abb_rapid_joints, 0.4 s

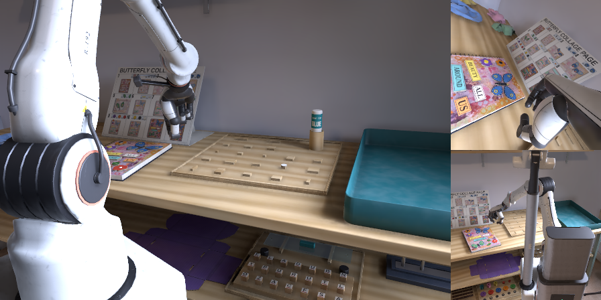R joints -30 18 106 33 31 -70, 554 384 60, 2 2 -100, 51 86 2, 7, tips 24 46 155, 25 88 157, 9 62 105, -14 58 93, -30 55 84. Torso joints 401. Base. Camera -88 -465 353, 69 66 -31, 68 -73 -4
MoveAbsJ [-29.9,17.7,106.4,33.3,31.3,-69.9], vmax, fine, tool0;
g_MoveTo 6.9;
Set_thumb [24.1,46.4,154.8];
Set_index [24.9,87.6,156.7];
Set_middle [8.6,61.6,104.6];
Set_ring [-14.3,57.5,93.0];
Set_little [-30.4,55.3,84.5];
Set_torso [401.4];
Set_base [0.0,0.0,0.0];

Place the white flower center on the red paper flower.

MoveAbsJ [-18.4,15.8,108.4,35.0,40.0,-85.9], vmax, fine, tool0;
g_MoveTo 6.2;
Set_thumb [24.2,45.7,154.8];
Set_index [24.9,87.0,156.4];
Set_middle [8.4,62.1,105.0];
Set_ring [-14.4,57.6,92.9];
Set_little [-29.5,55.4,83.7];
